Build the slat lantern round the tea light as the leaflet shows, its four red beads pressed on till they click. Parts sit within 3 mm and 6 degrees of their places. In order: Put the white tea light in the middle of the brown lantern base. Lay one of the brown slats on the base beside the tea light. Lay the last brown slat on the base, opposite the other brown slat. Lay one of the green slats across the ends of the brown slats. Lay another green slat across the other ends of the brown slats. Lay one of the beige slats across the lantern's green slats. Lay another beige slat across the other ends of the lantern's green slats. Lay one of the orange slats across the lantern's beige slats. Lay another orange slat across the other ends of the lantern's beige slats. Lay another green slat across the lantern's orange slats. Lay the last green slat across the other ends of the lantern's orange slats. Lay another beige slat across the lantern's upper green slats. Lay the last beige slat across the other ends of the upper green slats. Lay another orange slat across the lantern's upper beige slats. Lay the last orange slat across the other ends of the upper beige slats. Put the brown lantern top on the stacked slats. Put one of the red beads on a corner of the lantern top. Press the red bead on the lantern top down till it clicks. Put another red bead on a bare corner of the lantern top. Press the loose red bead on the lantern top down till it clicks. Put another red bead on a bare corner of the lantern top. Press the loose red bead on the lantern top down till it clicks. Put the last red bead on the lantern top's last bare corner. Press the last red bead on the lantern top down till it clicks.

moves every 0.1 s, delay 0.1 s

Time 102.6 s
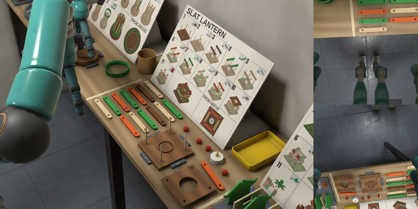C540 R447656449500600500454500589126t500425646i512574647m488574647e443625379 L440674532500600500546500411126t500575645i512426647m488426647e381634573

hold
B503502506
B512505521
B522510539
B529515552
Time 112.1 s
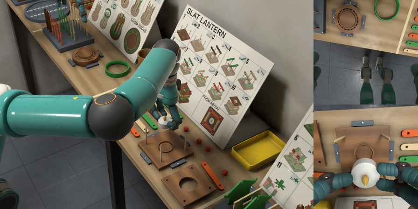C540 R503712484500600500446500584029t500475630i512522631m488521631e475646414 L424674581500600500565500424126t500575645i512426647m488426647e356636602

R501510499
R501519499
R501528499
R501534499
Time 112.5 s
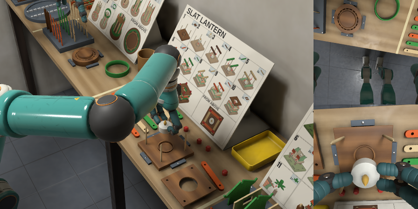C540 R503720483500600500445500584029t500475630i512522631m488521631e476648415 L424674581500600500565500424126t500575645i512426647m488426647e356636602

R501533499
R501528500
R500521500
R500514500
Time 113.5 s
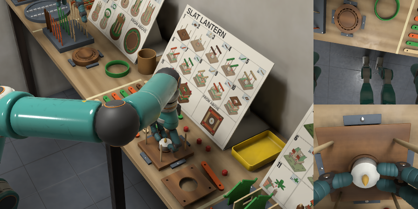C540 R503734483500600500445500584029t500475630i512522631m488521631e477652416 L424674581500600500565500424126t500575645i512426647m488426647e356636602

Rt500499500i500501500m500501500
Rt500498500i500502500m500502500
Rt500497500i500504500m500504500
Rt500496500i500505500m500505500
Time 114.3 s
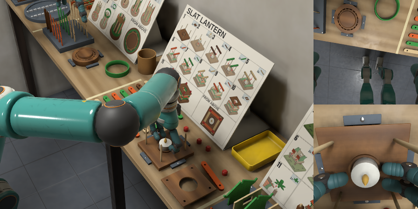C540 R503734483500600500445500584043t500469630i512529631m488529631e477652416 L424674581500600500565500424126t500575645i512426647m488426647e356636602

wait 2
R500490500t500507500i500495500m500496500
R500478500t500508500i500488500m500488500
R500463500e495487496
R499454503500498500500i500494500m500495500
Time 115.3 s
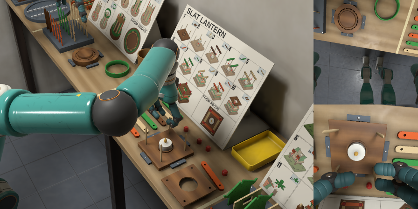C540 R501713493500600500427500569023t500477630i512518631m488518631e478647424 L424674581500600500565500424126t500575645i512426647m488426647e356636602

R490504552500465500500t500503498i500498499m500498499e510500548
R490507551500465499500t500503500i500501500m500500499
R490513550500464499500t500502499i500499499m500498499
R491520548500464500500t500501501i500501501m500501501
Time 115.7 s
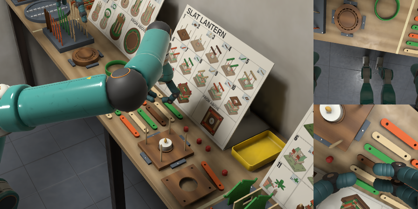C540 R495717518500600500401500515019t500481629i512517630m488517630e482648445 L424674581500600500565500424126t500575645i512426647m488426647e356636602

R492523546501465500500m500501501
R491524545501466500500e498515544
R491523543500468500500e494514543
R493520538500471499500e493514537
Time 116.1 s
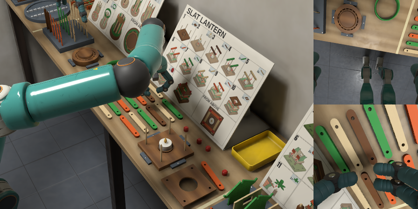C540 R491727538499600499406499465019t500481630i512518631m488517631e480655465 L424674581500600500565500424126t500575645i512426647m488426647e356636602

R495515526501479499500e495512525
R497509514501488500500e497507513
R499503506
hold
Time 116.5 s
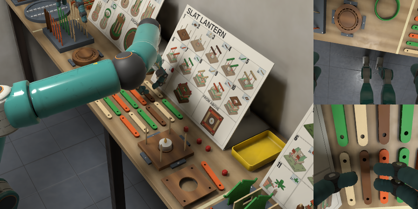C540 R489732545500600500416499446019t500481630i512518631m488517631e478659473 L424674581500600500565500424126t500575645i512426647m488426647e356636602

hold
hold
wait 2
R500511500500499500500
R500521500
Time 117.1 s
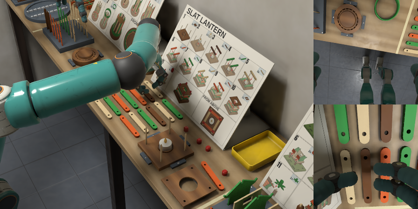C540 R489732546500600500416500446019t500481630i512518631m488517631e479660473 L424674581500600500565500424126t500575645i512426647m488426647e356636602

R500521500
R500515500
R500508500
hold
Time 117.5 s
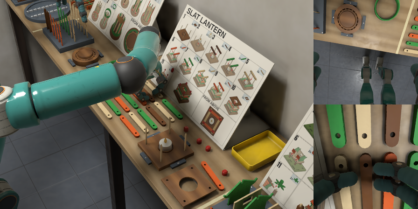C540 R489740546500600500416500445019t500481629i512518631m488517631e479663473 L424674581500600500565500424126t500575645i512426647m488426647e356636602

hold
hold
Rt500505501i500495500m500495500
hold
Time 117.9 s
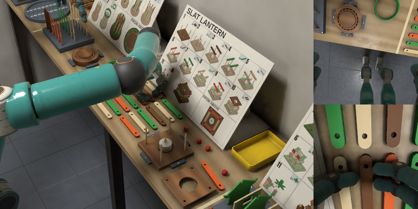C540 R489740546500600500416500445019t500482629i512518631m488517631e479663473 L424674581500600500565500424126t500575645i512426647m488426647e356636602

Ri500495500m500495500
Rt500503500i500494500m500495500
Rt500498500i500499500m500499500
Rt500501498i500498498m500498498
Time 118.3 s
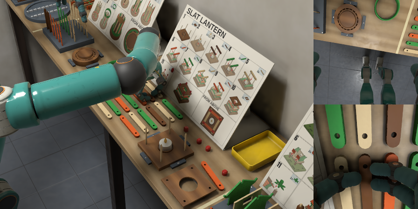C540 R489740546500600500416500445010t500485630i512513632m488513631e479663473 L424674581500600500565500424126t500575645i512426647m488426647e356636602

Rt500502498i500498498m500498498
Rt500504499i500497499m500497499
Rt500504499i500497499
Rt500504498m500497499
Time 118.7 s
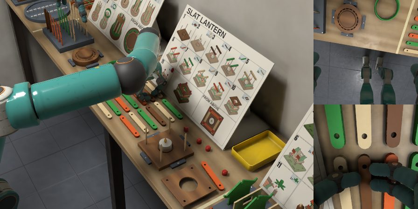C540 R489740546500600500416500445010t500485629i512513631m488513630e479663473 L424674581500600500565500424126t500575645i512426647m488426647e356636602

Ri500496498m500496498
hold
Rt500506497i500495498
R500500500t500505497i500496498
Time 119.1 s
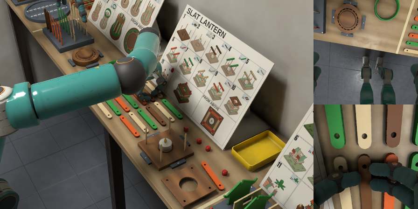C540 R489740546500600500416500445010t500485629i512513631m488513630e479663473 L424674581500600500565500424126t500575645i512426647m488426647e356636602

R500497500t500504498m500497499
R500487498i500497498
R500475496t500503498i500497499
R500470484e503479481
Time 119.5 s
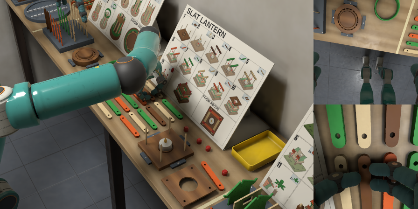C540 R489736545500600500416500445010t500485629i512512631m488512631e479661472 L424674582500600500565500424126t500575645i512426647m488426647e356636602

R501471465m500498499
R502473451i500498499
R502475446t500503499
R502476446
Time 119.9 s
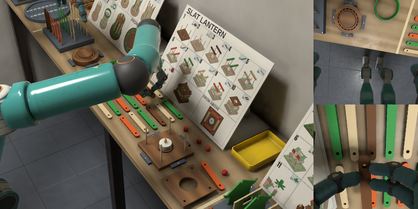C540 R490722526500600501416501445010t500485629i512512631m488512631e482652452 L424674581500600500565500424126t500575645i512426647m488426647e356636602

R502477446e496485448
R502481446t500503498
R503488443
R503495442
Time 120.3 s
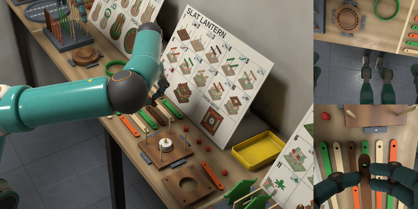C540 R492714506500600501416501445010t500485630i512512631m488512631e480648428 L424674582500600499565500424126t500575645i512426647m488426647e356636602

R502500442
R502502443
R503503444 L500500500
R502502454
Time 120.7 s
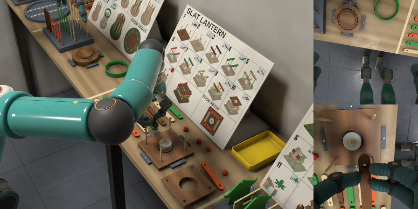C540 R494714480500600500416500445010t500485630i512512631m488512631e471648405 L424674581500600499565500424126t500575645i512426647m488426647e356636602

R501501470
R501501484
hold
hold
